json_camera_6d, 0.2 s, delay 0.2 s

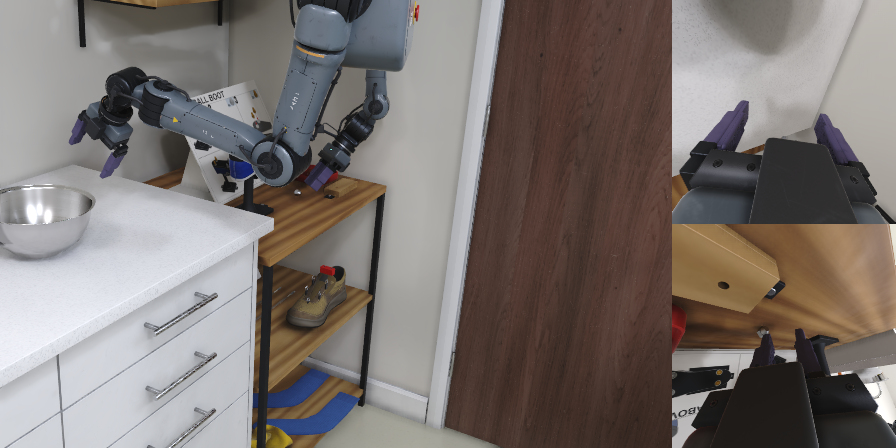R -66 -116 2265, -63 77 1, 38 32 -87, 32. L -535 -150 1737, -53 62 57, -69 -71 13, 94. Base. Camera 787, 7 -93 -37
{"right": {"position": [-0.066, -0.116, 2.265], "rotation": [0.675, 0.546, 0.497, 0.377, 0.324, -0.868], "gripper": 0.032}, "left": {"position": [-0.535, -0.150, 1.737], "rotation": [-0.489, 0.323, -0.810, -0.690, -0.711, 0.133], "gripper": 0.094}, "base": [0.000, 0.000, 0.000]}

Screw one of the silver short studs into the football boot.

{"right": {"position": [-0.077, -0.118, 2.270], "rotation": [0.722, 0.676, 0.149, -0.148, 0.361, -0.921], "gripper": 0.032}, "left": {"position": [-0.535, -0.150, 1.737], "rotation": [-0.489, 0.323, -0.810, -0.690, -0.711, 0.133], "gripper": 0.094}, "base": [0.000, 0.000, 0.000]}
